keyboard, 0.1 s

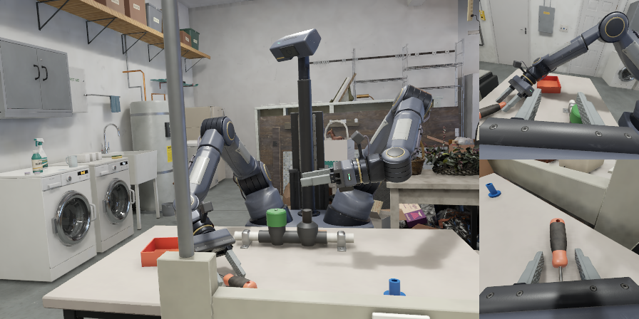R -41 354 846, 48 56 -67, -81 0 -58, 52. L 166 165 1003, -96 15 23, 22 -5 97, 59. Base. Camera 373, -1 10 99, 100 5 0

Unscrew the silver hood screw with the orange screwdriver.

-
